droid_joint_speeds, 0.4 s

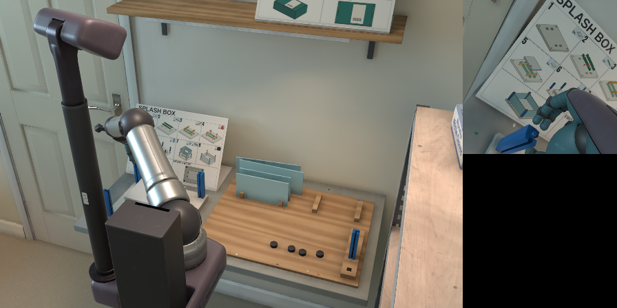R joints -46 69 1 48 -43 46 74, 622 468 144, 2 -3 -100, 100 -4 2, 31, tips 15 25 124, 23 71 125, 7 70 125, -10 42 59, -22 41 54. Torso joints 786. Base. Camera -816 -474 1202, 80 30 -53, 35 -94 -1

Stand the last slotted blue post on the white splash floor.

[0.01, -0.39, -0.20, 0.64, 0.03, 0.11, 0.62, 0.65, 0.000, 0.000, 0.000, 0.000, 0.000, 0.000, 0.000, 0.000, 0.000, 0.000, 0.000, 0.007, -0.001, -0.001, 0.006, 0.002, 0.000, 0.000, 0.000]
